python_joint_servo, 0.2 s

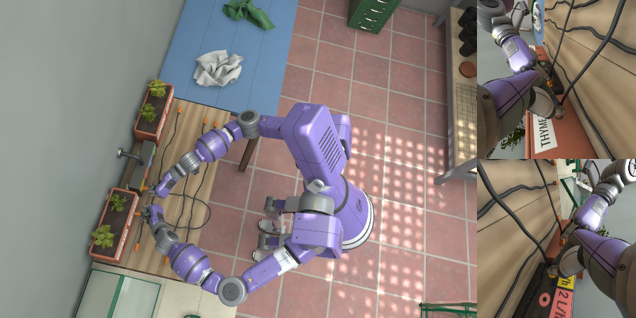R joints 90 14 -73 71 48 -31 -47, 674 80 62, 76 1 -65, -1 100 1, 0, tips 19 35 126, 17 48 125, 6 44 65, -10 42 58. L joints 90 47 -75 77 106 -26 -102, 673 186 58, 76 -1 -66, 1 100 0, 0, tips 20 -36 126, 16 -54 126, 6 -45 63, -10 -42 56. Torso joints 397. Base. Camera 417 487 1541, -4 -39 -92, -97 -20 13
right.servo_j([1.571, 0.245, -1.282, 1.238, 0.832, -0.536, -0.817])
right.gripper.move(0.000)
right.move_thumb(0.019, 0.035, 0.126)
right.move_index(0.017, 0.048, 0.125)
right.move_middle(0.006, 0.044, 0.065)
right.move_ring(-0.010, 0.042, 0.058)
left.servo_j([1.576, 0.826, -1.304, 1.345, 1.851, -0.462, -1.773])
left.gripper.move(0.000)
left.move_thumb(0.020, -0.036, 0.126)
left.move_index(0.016, -0.054, 0.126)
left.move_middle(0.006, -0.045, 0.063)
left.move_ring(-0.010, -0.042, 0.056)
torso.move(0.397)
base.move(0.000, 0.000, 0.000)

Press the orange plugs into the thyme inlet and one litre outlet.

right.servo_j([1.582, 0.232, -1.293, 1.181, 0.874, -0.504, -0.863])
right.move_thumb(0.015, 0.048, 0.122)
right.move_index(0.018, 0.041, 0.122)
right.move_middle(0.006, 0.044, 0.067)
right.move_ring(-0.010, 0.041, 0.059)
left.servo_j([1.573, 0.798, -1.286, 1.294, 1.868, -0.465, -1.812])
left.move_thumb(0.016, -0.053, 0.120)
left.move_index(0.019, -0.038, 0.120)
left.move_ring(-0.010, -0.043, 0.056)
